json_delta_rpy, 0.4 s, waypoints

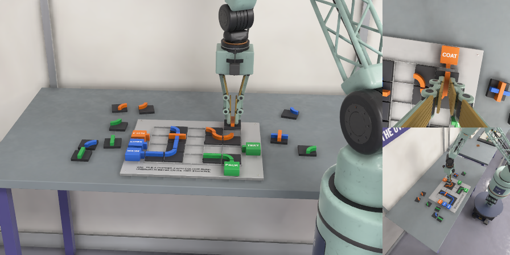R 355 -596 78, 0 0 -100, -100 -1 0, 11. Base. Camera 355 1166 926, 7 -89 -45, -100 -8 0

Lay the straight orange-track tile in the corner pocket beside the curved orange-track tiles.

{"arm": {"position": {"x": 1.0, "y": 0.3, "z": -22.6}, "rotation": {"roll": -0.1, "pitch": 0.0, "yaw": 0.0}, "grip": 0.00}, "base": {"forward": 0.1, "left": 0.0, "turn_left": 0.0}}
